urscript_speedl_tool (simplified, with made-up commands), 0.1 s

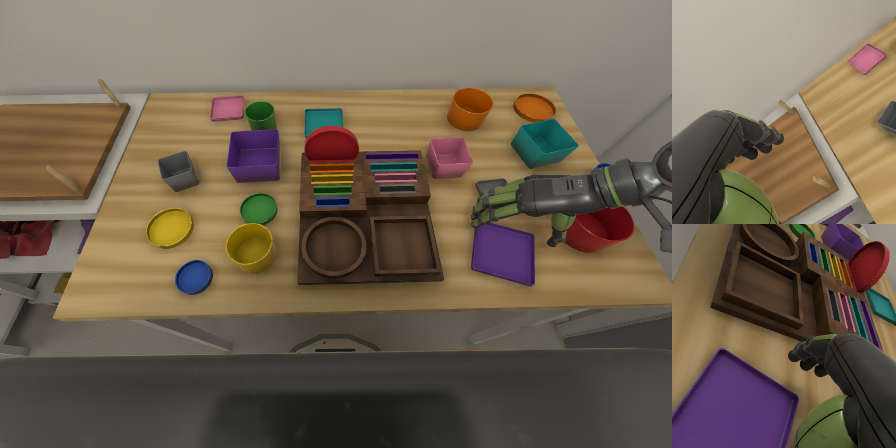R 318 462 243, -5 100 -4, -95 -3 31, 96, tips 15 -20 119, 21 113 120, 4 114 121, -13 114 117, -28 112 97. L -480 181 247, 0 100 0, 1 0 -100, 96, tips 15 12 123, 21 -106 124, 4 -106 125, -13 -107 122, -28 -104 102. Base. Head -1 61. Camera 509, 0 87 49, 100 0 0

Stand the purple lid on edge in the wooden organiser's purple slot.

right: speedl(in_tool([-0.011, -0.014, 0.067, 0.04, -0.01, 0.04]), a=5)
right: rq_move(0)
right: set_thumb([0.000, 0.000, 0.000])
right: set_index([0.000, 0.000, 0.000])
right: set_middle([0.000, 0.000, 0.000])
right: set_ring([0.000, 0.000, 0.000])
right: set_little([0.000, 0.000, 0.000])
left: speedl(in_tool([0.000, 0.000, 0.000, 0.00, 0.00, 0.00]), a=5)
left: rq_move(0)
left: set_thumb([0.000, 0.000, 0.000])
left: set_index([0.000, 0.000, 0.000])
left: set_middle([0.000, 0.000, 0.000])
left: set_ring([0.000, 0.000, 0.000])
left: set_little([0.000, 0.000, 0.000])
set_base([0.000, 0.000, 0.00])
set_head([0.00, 0.00])
